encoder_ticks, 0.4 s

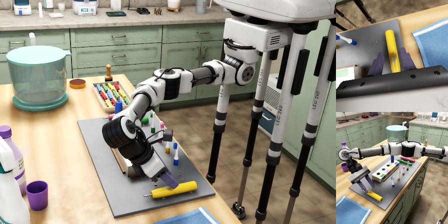R joints 4 93 -90 43 -53 113 -117, 764 250 66, -62 18 -77, 27 96 1, 41. Torso joints 576. Camera 1312 873 692, -57 -68 -45, -78 62 6
2096,3103,1024,2543,1446,3331,715,41,576

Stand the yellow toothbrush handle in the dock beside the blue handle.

2100,3073,1013,2551,1427,3305,701,41,576
